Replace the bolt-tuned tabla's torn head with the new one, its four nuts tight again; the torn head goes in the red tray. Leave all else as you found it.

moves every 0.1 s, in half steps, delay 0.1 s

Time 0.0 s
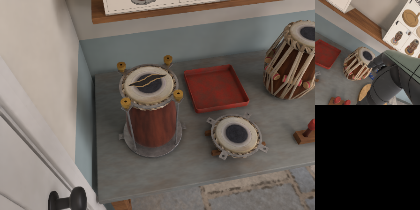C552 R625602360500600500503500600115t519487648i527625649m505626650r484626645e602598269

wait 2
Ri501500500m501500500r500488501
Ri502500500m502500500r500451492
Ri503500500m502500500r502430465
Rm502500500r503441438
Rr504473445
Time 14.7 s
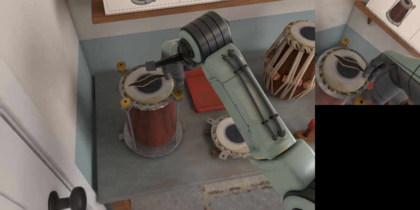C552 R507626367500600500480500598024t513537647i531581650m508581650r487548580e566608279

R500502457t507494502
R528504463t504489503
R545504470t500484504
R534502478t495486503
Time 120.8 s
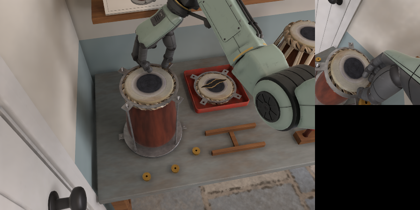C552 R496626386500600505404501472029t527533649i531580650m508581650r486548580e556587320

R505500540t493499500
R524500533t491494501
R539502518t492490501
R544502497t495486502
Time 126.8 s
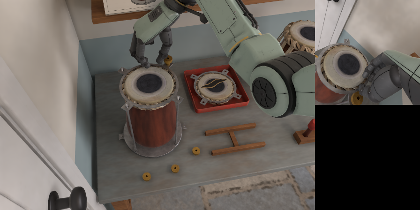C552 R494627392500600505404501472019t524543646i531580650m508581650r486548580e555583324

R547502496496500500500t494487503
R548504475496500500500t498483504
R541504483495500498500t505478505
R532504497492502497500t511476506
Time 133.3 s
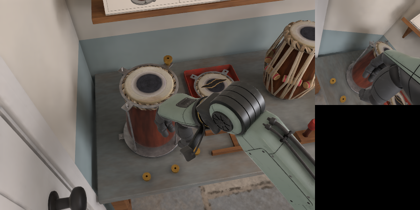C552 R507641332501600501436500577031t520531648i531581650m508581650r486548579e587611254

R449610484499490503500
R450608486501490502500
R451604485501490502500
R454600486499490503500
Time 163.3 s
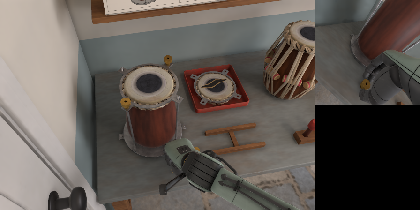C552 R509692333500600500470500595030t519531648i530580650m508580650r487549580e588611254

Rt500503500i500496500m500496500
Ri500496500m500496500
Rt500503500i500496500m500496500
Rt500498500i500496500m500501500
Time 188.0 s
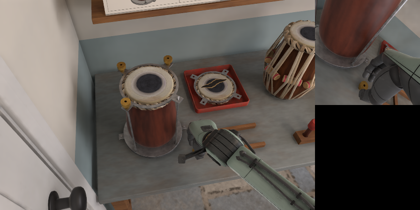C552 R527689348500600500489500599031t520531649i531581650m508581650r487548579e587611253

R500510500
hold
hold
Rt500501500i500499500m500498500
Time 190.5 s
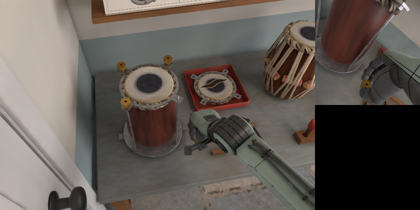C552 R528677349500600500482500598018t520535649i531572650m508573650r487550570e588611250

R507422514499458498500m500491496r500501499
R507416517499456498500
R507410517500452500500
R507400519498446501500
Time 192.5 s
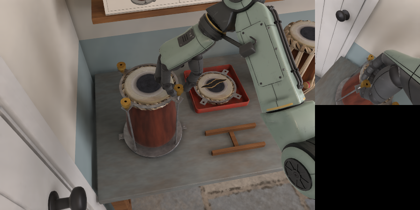C552 R510621357500600500401500489018t519536648i531572650m508573650r487551568e568604295

R499504498
R498510496
R499512498500498500500
R500512500
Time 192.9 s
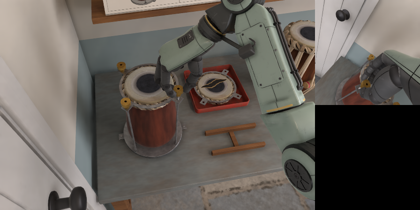C552 R510622357500600500401500490018t519536649i531572650m508573650r487551568e568604294

R500510500
R502510499
R502508499
R500506500500516500500
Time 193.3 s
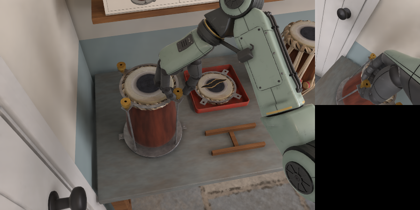C552 R510625357500600500401500489018t519536649i531572650m508573650r487551568e568605294

R498502501500550500500
R498502501502578499500t502515496i499493498m499493497
R500502500502584499500t502517495m499492496
R500502500500580500500t502519494i499492497m499491496
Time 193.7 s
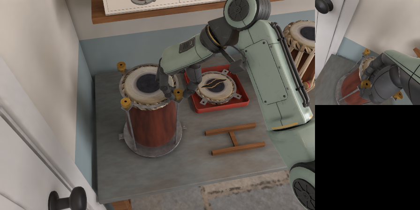C552 R510625357500600499403500522018t520535649i531571650m508573649r487551568e571608285

R498502501500576500500
R498502501502574499500
R500500500503558501500
R500500500503528501500
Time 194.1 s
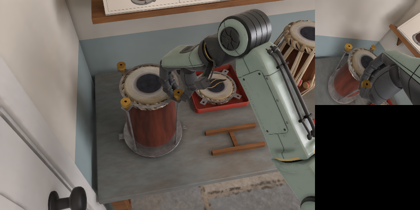C552 R510625357500600499432501573017t519536648i531571649m508572649r487551568e573610275

hold
hold
Rt502512497i499495499m500494498
Rt501504499i500498499m500498499
Rt500499500i500500499m500501500
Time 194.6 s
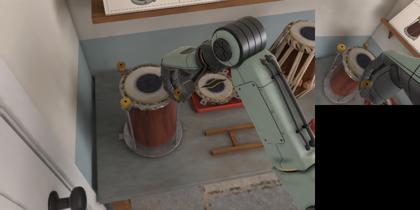C552 R510625357500600500441500581019t519535648i532572650m508573649r487551568e573610273

Ri500501500
Rm500501500
Rt500499500i500501500m500501500
Rt500497500i500503500m500503500
Rt500495500i500507500m500507500r500499503
Rt500497500i499507500m500506500r500498507
Rt500499500r500497508
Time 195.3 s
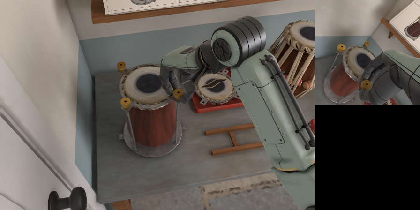C552 R510625357500600500441500581029t519530649i532577650m508579649r487551569e573610273

R500500500500494500500t500502500r500499507
R500500500500468500500r500500505
R503498501499442498500r500500503
R503498501500428500500r500500502
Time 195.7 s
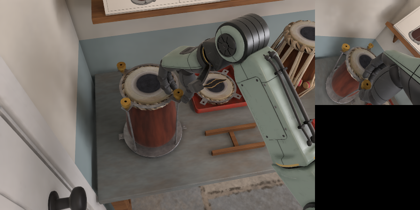C552 R510626357500600500428500570031t519531649i531580650m508581649r487549578e573610274

R501498502498426501500
R501498502498448501500
hold
R499500498500496500500
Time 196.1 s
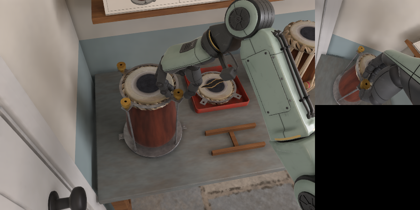C552 R510625357500600500405500532030t519531649i531581650m508581649r487549579e571608283

hold
hold
R501500502
hold
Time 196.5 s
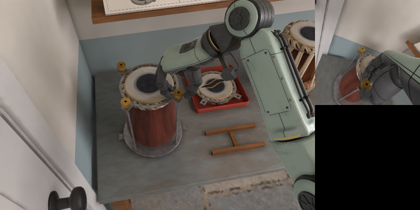C552 R510625357500600500405500532030t519531649i531581650m508581649r487549579e571608283

hold
R497502524
R488504547
R469502541
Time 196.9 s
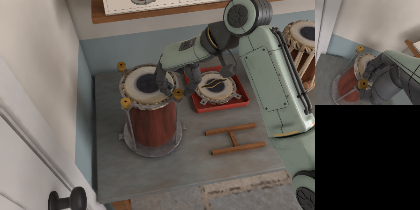C552 R510626361500600500405500532031t519531649i531581650m508581649r487549579e571608285

R457500520
R484500495
R519500476
R527500466t501499500
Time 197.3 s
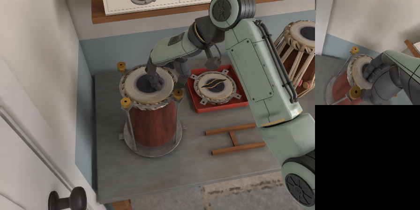C552 R505626364500600500405500532028t517534648i531581650m508581649r487549579e567606290

R515500460t504497501
R494500458t508497501
R473500465t510501501
R460500485t510505500
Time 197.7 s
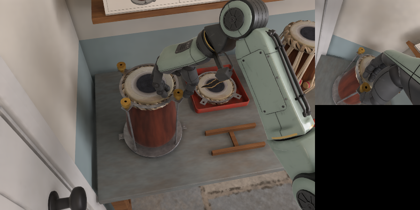C552 R507626356500600500405500532038t516524649i531581650m508581649r487549579e570608284

R459500508t506509499
R474500527t501508499
R492502536t498505499
R512500536t494503499
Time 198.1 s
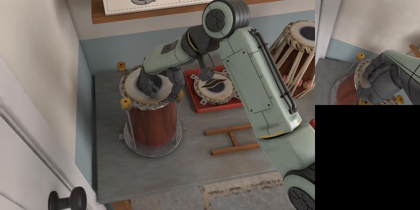C552 R499626358501600500405501532029t528533649i531581650m508581649r487549579e567607286

R528500528t492499500
R539502514t491494501
R542504494t492490502
R534504474t495487503
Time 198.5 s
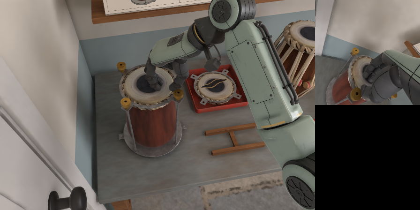C552 R504625363500600500405500532020t519542646i531581650m508581649r487549579e568606289

R515504459t499486503
R493502456t504489502
R475502466t508496501
R463502485t509502500
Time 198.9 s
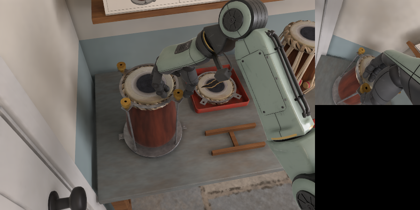C552 R507626356500600500405500532040t513522649i531581650m508581649r487549579e570608283

R461500507t507507499
R474500527t503511499
R488500538t499512499
R509500538t494510499
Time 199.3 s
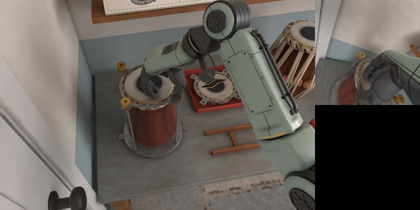C552 R500626358501600500405501532035t528527649i531581650m508581649r487549579e567607285

R528500533t491506499
R540500515t489500500
R542502494t491493501
R532502474t495489502
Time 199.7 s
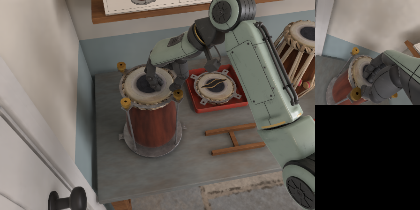C552 R505626363500600500405500532019t518543646i531581650m508581649r487549579e568606289

R515502460t499487502
R494502458t504490502
R475502466t508495501
R462502484t510502501
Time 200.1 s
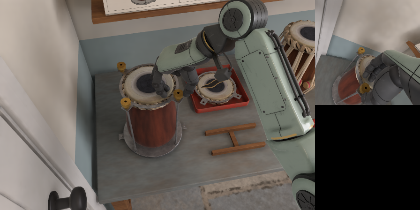C552 R507626357500600500405500532039t511523649i531581650m508581649r487549579e570608283

R460502505t509508500
R471500526t505512499
R486500539t500514498
R510500540t495511498
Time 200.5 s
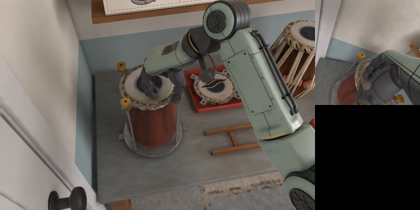C552 R500626358501600499405501532035t529526649i531581650m508581649r487549579e567607285

R528500533t491507499
R539502514t490500500
R541502492t491493501
R533502467t494489502
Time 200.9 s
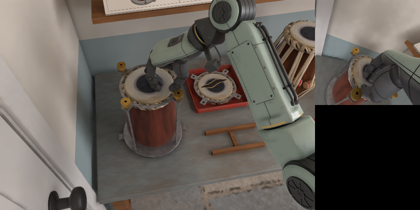C552 R505626363500600500405500532018t519544646i531581650m508581649r487549579e568606289

R520502451t499486503
R516502462t505487503
R514498484t511493502
R509498500t507499501
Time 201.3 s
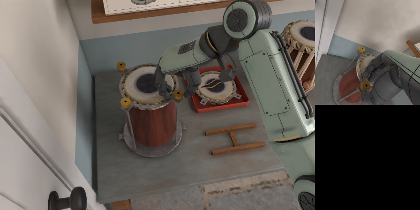C552 R510626357500600500405500532033t515529649i531581650m508581649r487549579e571608283

Rt503502500
Rt501504500
hold
hold
